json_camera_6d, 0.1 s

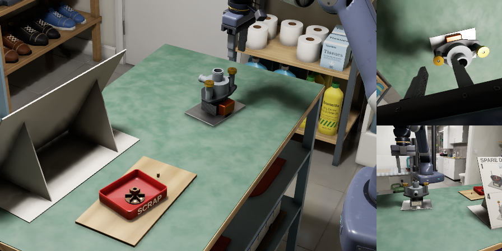R 138 -216 1796, -3 84 54, -58 42 -69, 46. Camera 969, 3 -84 -54
{"arm": {"position": [0.138, -0.216, 1.796], "rotation": [0.813, 0.338, -0.475, -0.582, 0.423, -0.695], "gripper": 0.046}}

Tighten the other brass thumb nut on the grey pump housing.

{"arm": {"position": [0.160, -0.229, 1.756], "rotation": [0.832, 0.322, -0.451, -0.553, 0.434, -0.711], "gripper": 0.086}}
